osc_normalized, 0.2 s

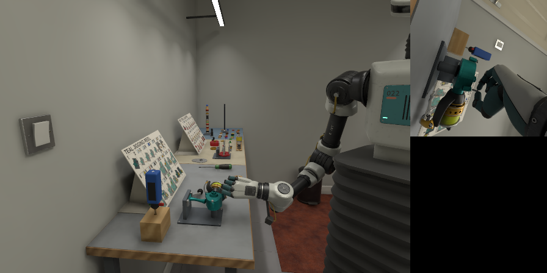R 379 -423 912, 26 -96 -8, 93 22 30, 0, tips 17 35 107, 19 54 108, 7 44 65, -10 42 58, -21 41 52. Base. Camera 873 269 1300, -51 -83 -21, -85 53 -2

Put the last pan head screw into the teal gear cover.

[-0.004, 0.039, -0.004, 0.085, 0.205, -0.002, 1.00, 0.000, 0.000, 0.000, 0.000, 0.000, 0.000, 0.000, 0.000, 0.000, 0.000, 0.000, 0.000, 0.000, 0.000, 0.000, 0.000, 0.000, 0.000]
